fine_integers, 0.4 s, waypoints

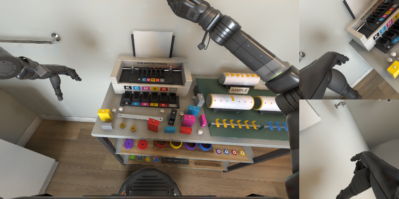R 676 -117 456, 92 12 37, -15 99 5, 72, tips 15 -12 123, 15 105 124, 6 44 74, -10 40 66, -21 39 60. L 438 342 193, 0 0 -100, -97 25 0, 96, tips 15 12 123, 21 -106 124, 4 -106 125, -13 -107 122, -28 -104 102. Base. Head 0 50. Camera 81 1 562, 62 0 -78, 0 -100 0
67561,-11691,45572,-493,11911,1620,7191,1511,-1230,12299,1517,10542,12369,593,4380,7414,-968,4011,6640,-2144,3874,5981,43836,34162,19350,-19232,24818,-46,9600,1509,1201,12308,2107,-10566,12423,401,-10619,12530,-1251,-10690,12154,-2811,-10437,10222,0,0,0,8,8728

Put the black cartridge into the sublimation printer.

69722,-14342,33915,7268,19609,6266,7191,1492,-1200,12307,1506,10566,12417,594,4377,7477,-964,4038,6642,-2085,3855,5991,43822,34153,19364,-19231,24818,-56,9600,1509,1201,12308,2107,-10566,12423,401,-10619,12530,-1251,-10691,12154,-2811,-10437,10222,16,-4,-4,8,8725
